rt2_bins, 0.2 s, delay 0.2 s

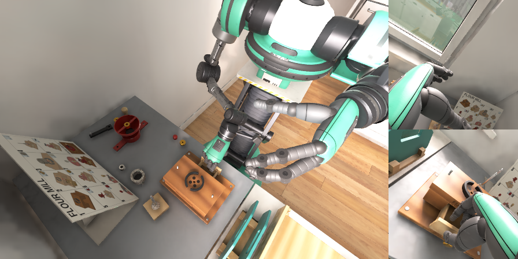R 411 -3 69, 5 3 -100, 100 -3 5, 12, tips 15 28 124, 16 66 125, 6 44 71, -10 41 63, -22 40 58. L 534 79 535, 33 -88 -35, -93 -37 4, 96, tips 15 12 123, 21 -106 124, 4 -106 125, -13 -107 122, -28 -104 102. Base. Camera 733 87 775, -48 -30 -82, -59 81 5

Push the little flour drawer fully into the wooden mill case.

0 103 122 130 133 132 125 222 128 128 128 128 128 128 128 128 129 128 128 129 128 128 128 128 128 128 128 128 128 0 128 128 128 128 128 128 128 128 128 128 128 128 128 128 128 128 128 128
